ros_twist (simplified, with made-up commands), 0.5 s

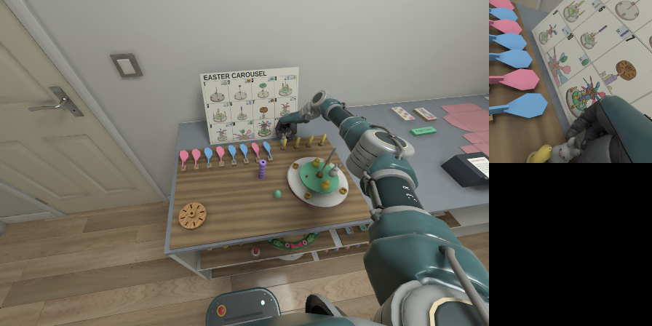R 693 -279 50, -11 10 -99, 70 71 0, 20, tips 15 22 124, 16 71 125, 6 43 74, -10 40 66, -22 39 60. Base. Camera 130 -16 619, 61 -9 -79, -15 -99 0

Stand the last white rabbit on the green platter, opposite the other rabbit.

twist: {linear: {x: 0.001, y: -0.003, z: 0.000}, angular: {x: 0.00, y: 0.00, z: 0.00}}
gripper: {position: 0.013}
thumb: {thumb_x: 0.000, thumb_y: 0.009, thumb_z: 0.000}
index: {index_x: -0.002, index_y: -0.009, index_z: 0.000}
middle: {middle_x: 0.000, middle_y: 0.000, middle_z: 0.000}
ring: {ring_x: 0.000, ring_y: 0.000, ring_z: 0.000}
little: {little_x: 0.000, little_y: 0.000, little_z: 0.000}
cmd_vel: {linear: {x: 0.000, y: 0.000}, angular: {z: 0.000}}
